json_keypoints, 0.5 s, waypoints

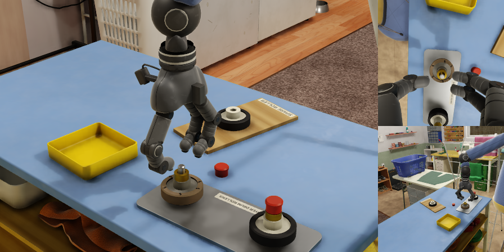R 630 -326 92, 0 0 -100, 99 17 1, 44, tips 0 -35 160, 15 32 160, -15 31 160. Base. Camera 21 -1044 654, 58 66 -47, 74 -67 -2
{"arm": {"points": [629.7, -326.3, 212.2, 599.0, -331.5, 92.0, 661.7, -320.7, 92.4], "thumb": [0.0, -34.9, 159.8], "index": [15.2, 31.7, 160.3], "middle": [-15.2, 30.9, 160.0]}, "base": [0.0, 0.0, 0.000]}

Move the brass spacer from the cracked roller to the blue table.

{"arm": {"points": [631.2, -324.5, 182.6, 607.9, -328.4, 62.5, 655.6, -319.8, 62.7], "thumb": [0.0, -27.6, 158.2], "index": [15.2, 22.3, 159.8], "middle": [-15.2, 22.9, 159.6]}}
